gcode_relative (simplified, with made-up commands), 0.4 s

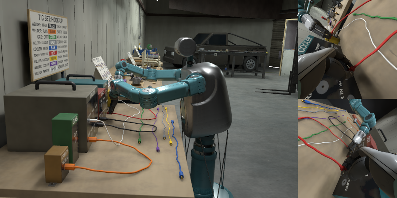R 614 -125 922, 16 0 -99, 2 100 0, 11, tips 15 32 124, 24 58 125, 7 58 125. L 621 83 854, 31 4 -95, -12 99 0, 9, tips 15 -35 124, 24 -59 125, 7 -59 125. Base. Camera 320 1857 1324, 3 -98 -21, -100 -4 3

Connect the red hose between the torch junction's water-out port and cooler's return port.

T1 G91 G1 X0.0 Y0.0 Z0.0 A0.0 B0.0 C0.0 S0.0
T2 G91 G1 X8.6 Y1.4 Z-0.4 A-0.1 B-0.7 C0.0 S0.0
